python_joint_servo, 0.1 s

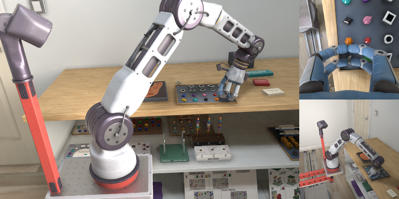R joints 61 36 85 11 76 -61, 629 -459 18, 2 34 -94, 100 -7 -1, 0, tips 18 -8 130, 18 5 130, -18 11 130, -18 -11 130. Torso joints 216. Base. Camera -352 -149 518, 89 2 -45, -1 -100 -5
arm.servo_j([1.061, 0.631, 1.488, 0.192, 1.328, -1.061])
arm.gripper.move(0.000)
arm.move_thumb(0.018, -0.008, 0.130)
arm.move_index(0.018, 0.005, 0.130)
arm.move_middle(-0.018, 0.011, 0.130)
arm.move_ring(-0.018, -0.011, 0.130)
torso.move(0.216)
base.move(0.000, 0.000, 0.000)

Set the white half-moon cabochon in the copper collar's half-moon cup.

arm.servo_j([1.040, 0.594, 1.502, 0.197, 1.346, -1.038])
arm.move_thumb(0.018, -0.006, 0.129)
arm.move_index(0.018, 0.001, 0.128)
arm.move_middle(-0.018, 0.007, 0.128)
arm.move_ring(-0.018, -0.007, 0.129)
